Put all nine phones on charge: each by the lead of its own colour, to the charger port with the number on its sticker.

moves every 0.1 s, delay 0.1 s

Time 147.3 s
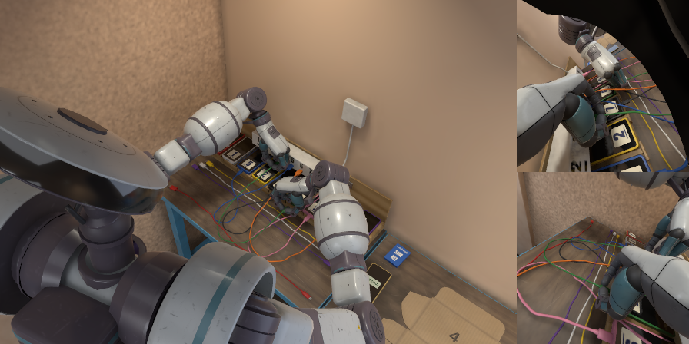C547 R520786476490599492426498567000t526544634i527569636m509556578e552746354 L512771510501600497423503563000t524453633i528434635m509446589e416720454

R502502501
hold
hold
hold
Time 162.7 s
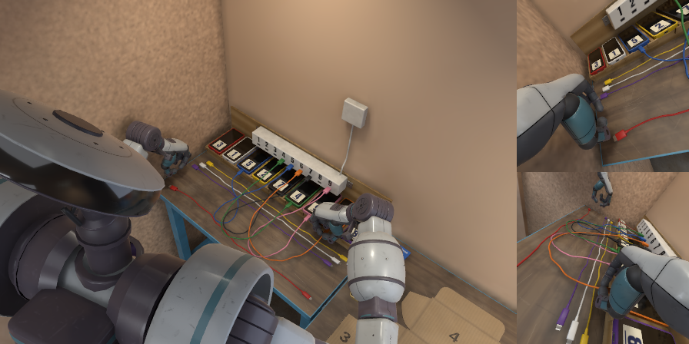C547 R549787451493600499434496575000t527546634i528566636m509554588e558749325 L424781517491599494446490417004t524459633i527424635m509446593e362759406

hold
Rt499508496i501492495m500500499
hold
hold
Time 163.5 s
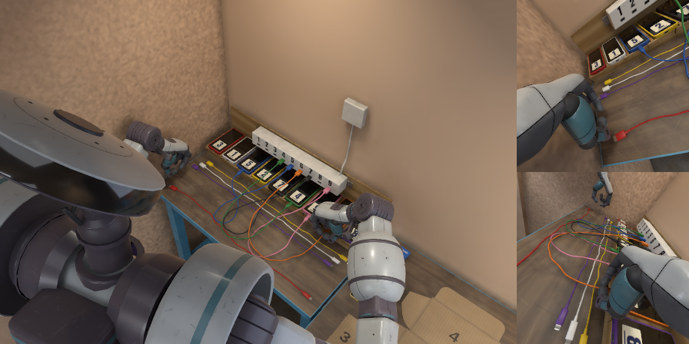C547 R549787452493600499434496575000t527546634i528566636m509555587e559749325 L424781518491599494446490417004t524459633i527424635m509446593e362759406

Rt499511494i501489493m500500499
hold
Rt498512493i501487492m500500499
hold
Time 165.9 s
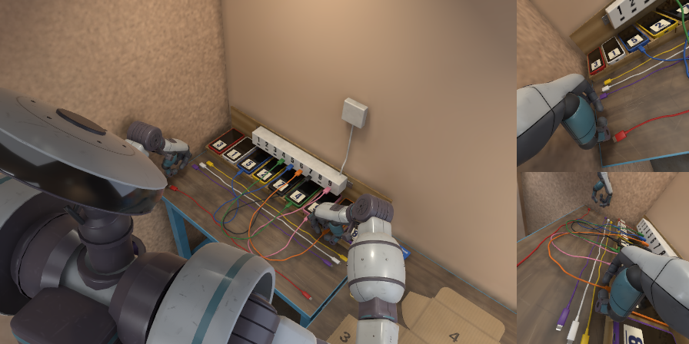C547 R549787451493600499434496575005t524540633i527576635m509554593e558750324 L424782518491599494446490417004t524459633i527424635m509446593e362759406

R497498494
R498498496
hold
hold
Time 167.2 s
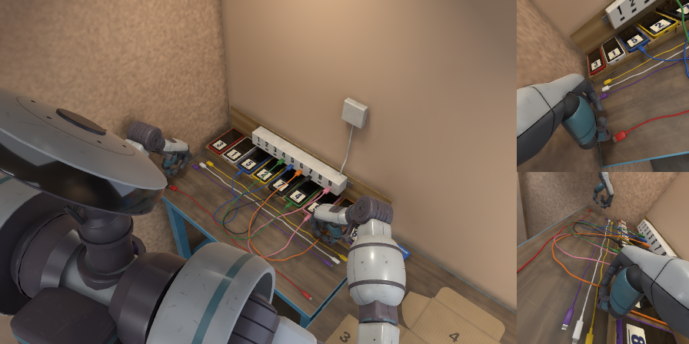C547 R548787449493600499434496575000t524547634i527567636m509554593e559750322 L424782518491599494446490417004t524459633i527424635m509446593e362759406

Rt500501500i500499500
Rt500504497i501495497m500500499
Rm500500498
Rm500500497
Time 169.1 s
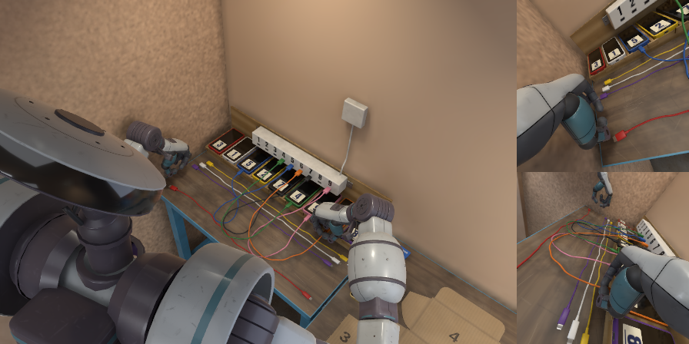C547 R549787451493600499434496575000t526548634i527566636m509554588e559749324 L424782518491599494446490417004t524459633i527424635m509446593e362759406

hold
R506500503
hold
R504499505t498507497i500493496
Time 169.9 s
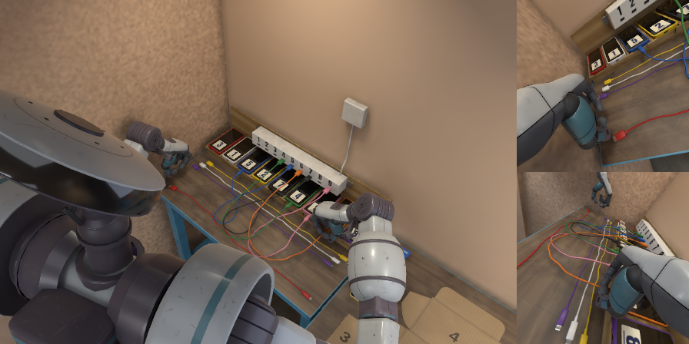C547 R549786451493600499434496575000t527548634i527566636m509554587e559749325 L424782517491599494446490417004t524459633i527424635m509446593e362759406

R507499507
hold
R508500506
hold
Rt497506497i501494497
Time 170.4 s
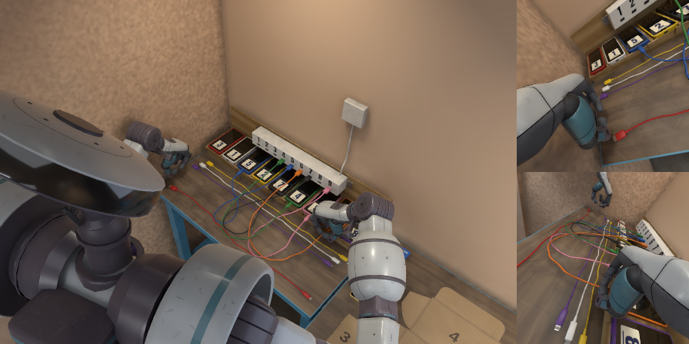C547 R549786452493600499434496575000t527547634i528566636m509554588e559749325 L424781517491599494446490417004t524459633i527424635m509446593e362759406

Rt497507496i501493496
hold
Rt498508496i502492496
hold
R506501504t499505498i501496498
R501501500t499500500i499500500
R499501498t499499500i499501500
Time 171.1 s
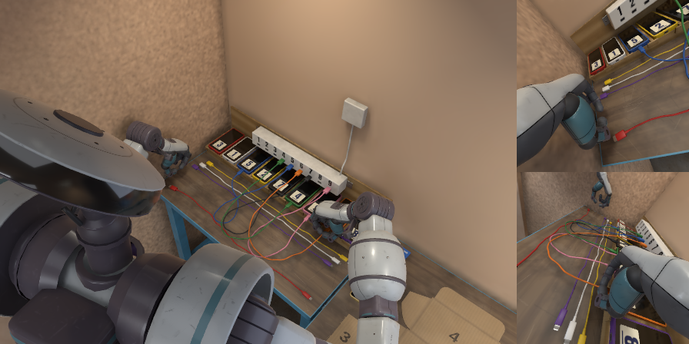C547 R549786452493600499434496575000t528547634i529565636m509554588e559749325 L424781518491599494446490417004t524459633i527424635m509446593e362759406

R499501499i499501500
R499500500500500500500t500498500i499502500
Ri499502500
R500500500t500494500i499506500
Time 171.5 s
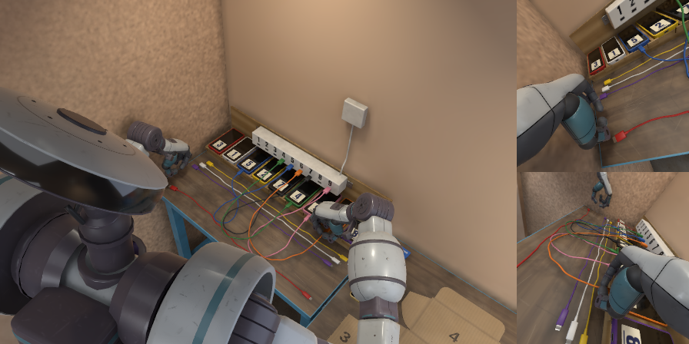C547 R549786451493600499435496575000t527546634i528567636m509554588e559749324 L424782518491599494446490417004t524459633i527424635m509446593e362759406

Rt498493499i499509499m500500503
Rt497495499
Rt498499499m499500504
Rt499501500
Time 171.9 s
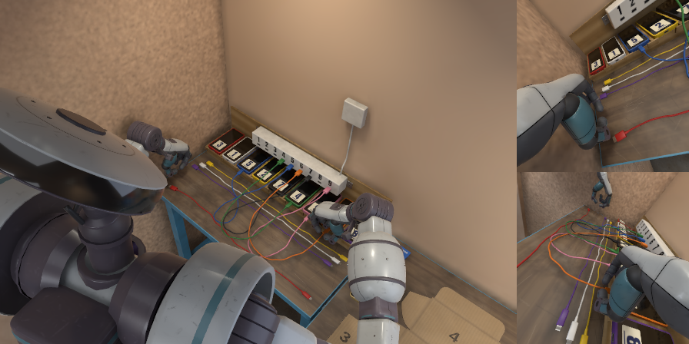C547 R549786451493600499434496575005t526539633i527575635m509554590e559749324 L424782518491599494446490417004t524459633i527424635m509446593e362759406

Rt499501500
Rm500500501
R499493499
R497481496500502499500
R494476491499506498500e501500490
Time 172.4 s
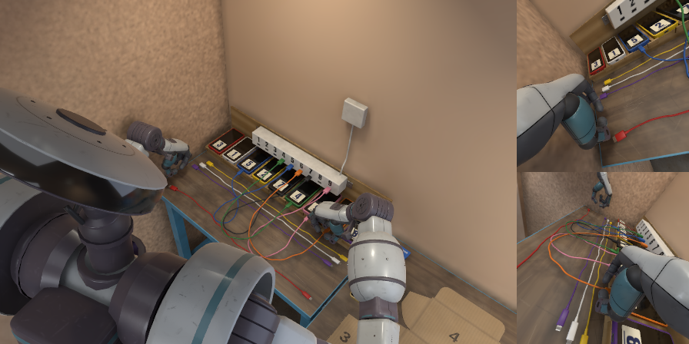C547 R548786451493600499434496575005t524540633i526577635m508554593e559749324 L424782518491599494446490417004t524459633i527424635m509446593e362759406

R492481485498512498500
R491489481498517497500
R492492480499518496500
R492493480499518496500
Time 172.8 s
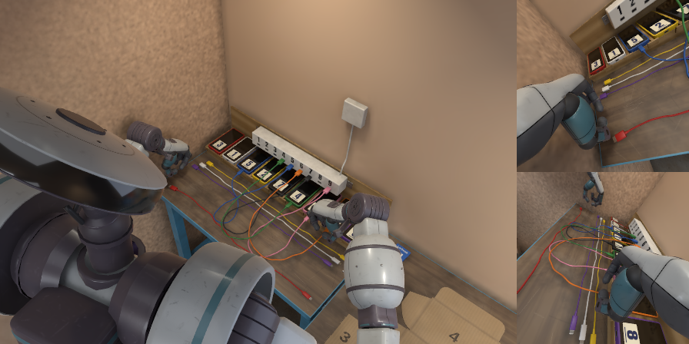C547 R546778446496600499447499585005t524540633i526577635m508554593e559750317 L424782518491599494446490417004t524459633i527424635m509446593e362759406

R492494481498519496500
R492495481498519496500e485510480
R492494481498519495500e482510483
R492495480498519495500e482510485
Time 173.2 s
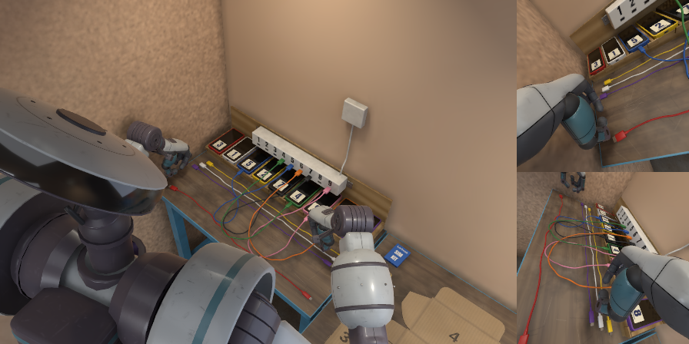C547 R542775437501600497473503596005t524540633i526577635m508554593e554753306 L424782518491599494446490417004t524459633i527424635m509446593e362759406

R492494481498518496500e482509488
R491497480497518496500
R492494482498519496500
R492496483498519496500
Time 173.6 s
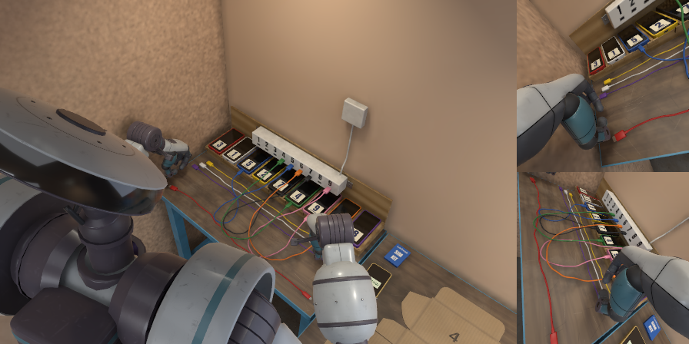C547 R539772429506600494501506600005t524540633i526577635m508554593e546757300 L424782518491599494446490417004t524459633i527424635m509446593e362759406

R493498483497518496500
R493500484497518497500
R494501486498519498500
R495504488498519498500
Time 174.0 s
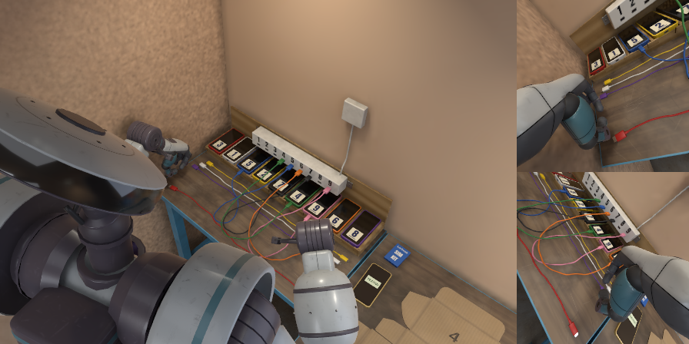C547 R536771421508599490529507596005t524540633i526577635m508554593e537762297 L424782518491599494446490417004t524459633i527424635m509446593e362759406

R497505489499519499500
R498509491499519500500
R499512494500519501500
R500514497500519502500
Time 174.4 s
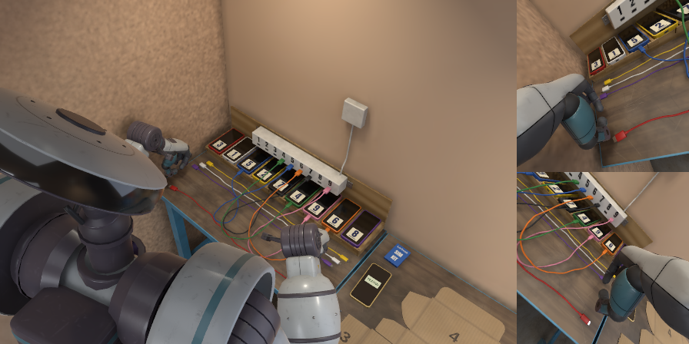C547 R535773416505599488555507583005t524540633i526577635m508554593e526766297 L424782518491599494446490417004t524459633i527424635m509446593e362759406

R501516498500518502500
R501515498501516502500
R501512498501514502500
R500508499501509501500
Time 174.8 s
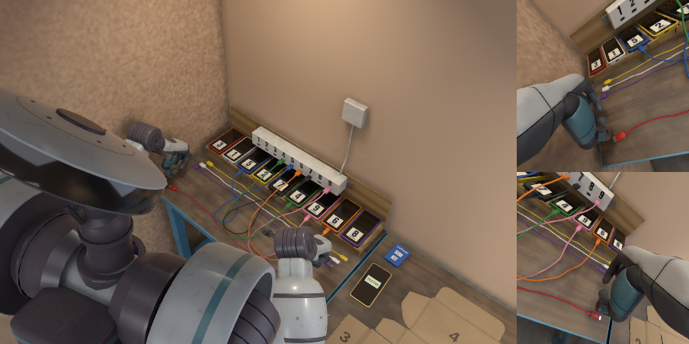C547 R535779415498599489574509566005t524540633i526577635m508554593e515769298 L424782518491599494446490417004t524459633i527424635m509446593e362759406

R500504500500504500500
R500501500
hold
hold
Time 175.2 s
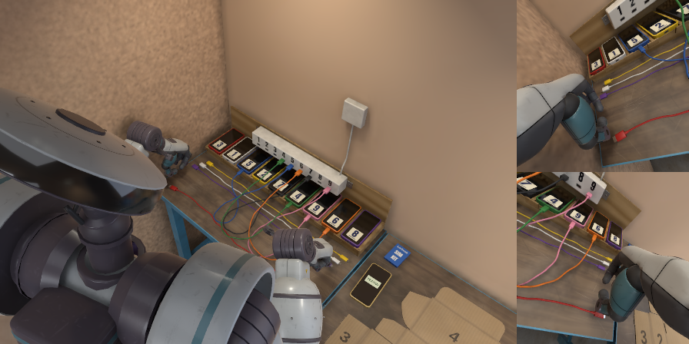C547 R535781415496599490580509560005t524540633i526577635m508554593e511770298 L424782518491599494446490417004t524459633i527424635m509446593e362759406

hold
R501500506t500497500i499503500 L506500501t500504500i499497500
R503500512t500493500i499507500 L512500503499500501500t500507500i499493500
R505500518499500501500t500490501i499510500 L519500505t500510501i499490500
R506500522499500502500t500489501i499511500 L523501506499500501500t500511501i499489500
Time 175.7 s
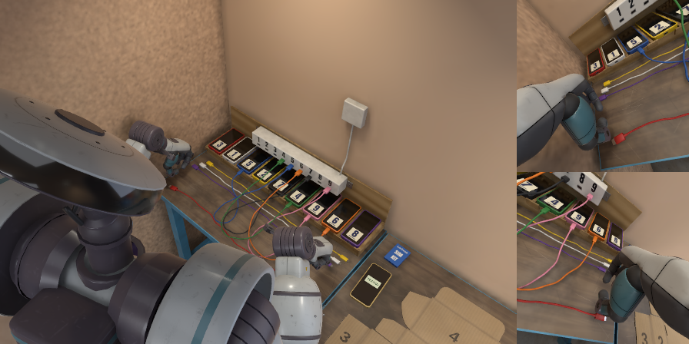C547 R535781417496599490580509560010t524537633i526580635m508554593e511771301 L426782518491599493446489417009t524463633i526420635m509446593e364759408

R507501524499500502500t500489502i499510502 L527502506498500501500t500512502i498490501
R507503524t499489507i498510507 L526502507t497511507i497490507
R505508518500500501500t497489513i497510513 L520507505t496511512i497490512
R503513510t497491514i497509514 L512513502t498509514i498493515
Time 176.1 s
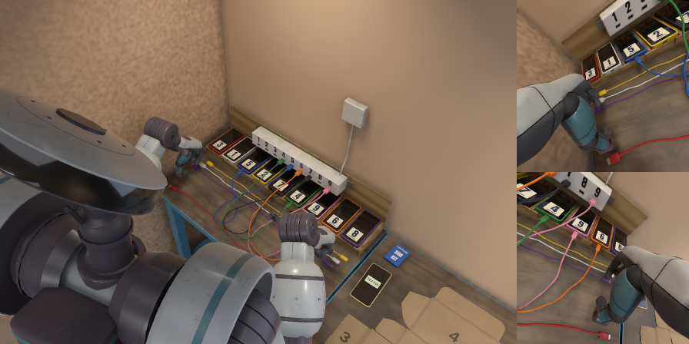C547 R538781427494599488580512559031t524523637i524594639m508554593e513771312 L437782521489599491446487417030t523477637i524407638m509446593e372758413

R501513503500500500500t499494510 L505514500500500500500t500505510
R500510500t500497505i499502504 L501511500i499497505
R500508500 L500508500t501500502i500498501
R499507498t500500501i500500501 L499507499
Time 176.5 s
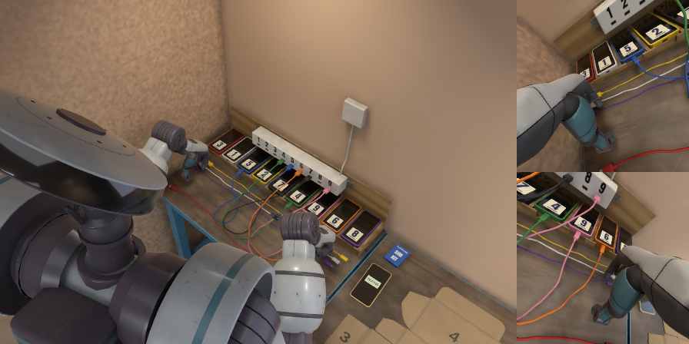C547 R539786430493599488579512559045t521513651i521603653m508554593e512771313 L440787521489599491446486417043t521486651i521398653m509446593e374759413

R494504492t500499500 L497504491t500502500
R489502484t500499500e497500483 L493502482t500502500
R485503478 L491500475
R483503476 L490500473
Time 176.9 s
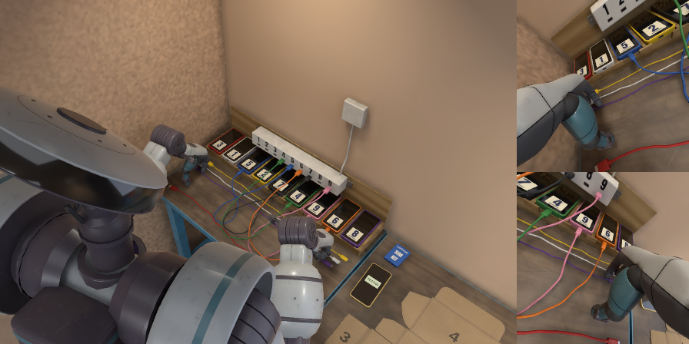C547 R537788427494599489579512560047t521513652i521605654m508554593e511771309 L439789518489599491446487417045t522487652i521396653m509446593e372760409

R482502477i501497500 L490500473
R483502478i501496500 L491500474e490507478
R485503479 L492500476
R487502482 L493500480
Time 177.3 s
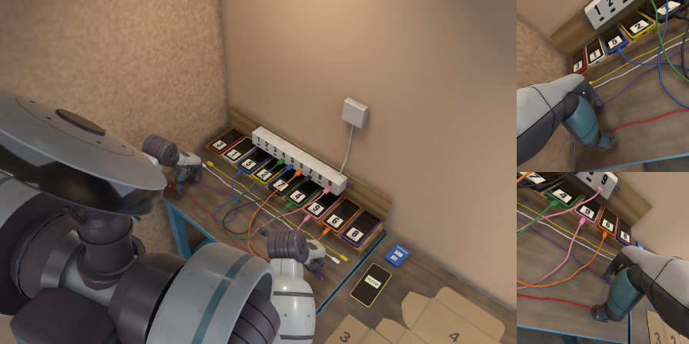C547 R530788417494599489579511560047t521512652i521605653m508554593e507771299 L435789506489599491446487417046t522487652i522396653m509446593e366763399

R492502489 L496500488
R497501497i500497500 L499500497
R504497506 L503495509
R511491513 L507490518
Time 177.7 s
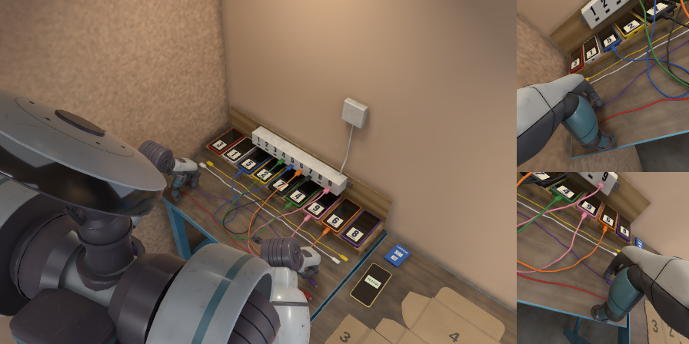C547 R526788413494599489579511560046t521512652i521603653m508554593e505771294 L433789501489599491446487417046t522487652i522396653m509446593e364764395

R521488519500500500500i501500500 L511487528500500500500
R528489522500500499500i500502500e521499526 L513489534501500500500
R532489523501500499500 L514490537502500499500
R531490523501500499500 L514491536
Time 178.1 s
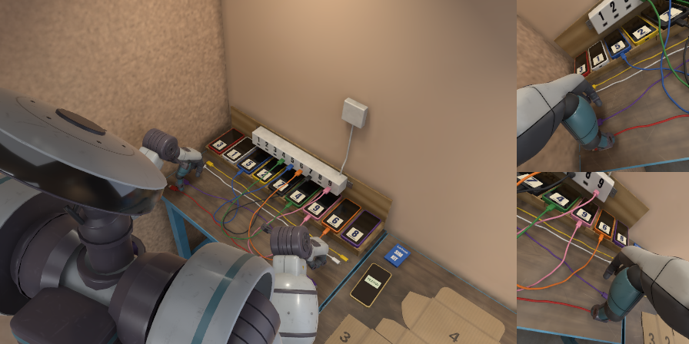C547 R534784420495599489579511560046t522512652i522602653m508554593e510771303 L436785511489599491446487417046t522487652i522396653m509446593e369762405

R525492518501500499500 L511492529501500499500
R518494513501500499500 L507494521502500499500
R510497506501500499500 L503497511
hold
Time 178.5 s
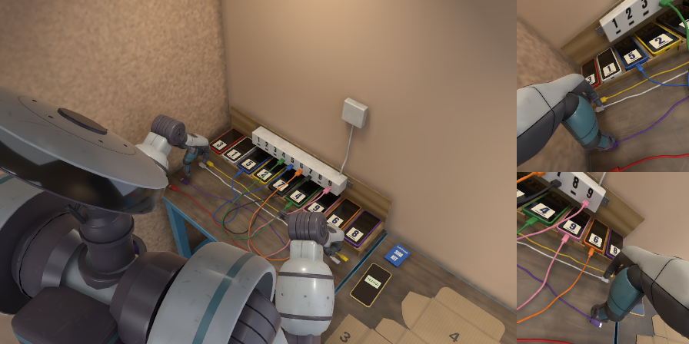C547 R545780428496599489580510560046t522512652i521603653m508554593e517770312 L442781524490599493446489417046t522487652i522396653m509446593e375758415

hold
hold
hold
R499504507499500501500 L508503497498500501500
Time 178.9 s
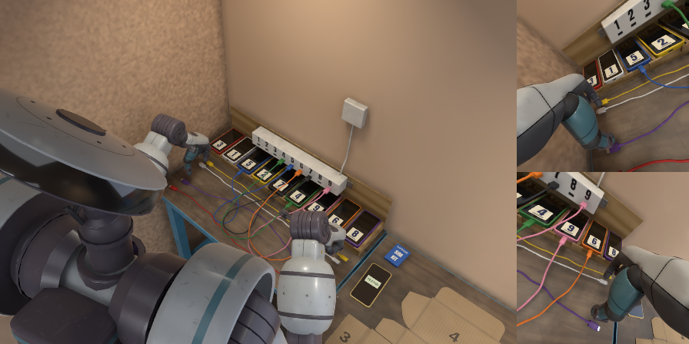C547 R546780428496599490580509560046t522512652i521603653m508554593e517770312 L442781525491599494446490417046t522487652i522396653m509446593e375757416

R498509512498500503500 L516506494497500502500
R499515510 L514513495
R500517504 L507519498
R500515499 L502518498
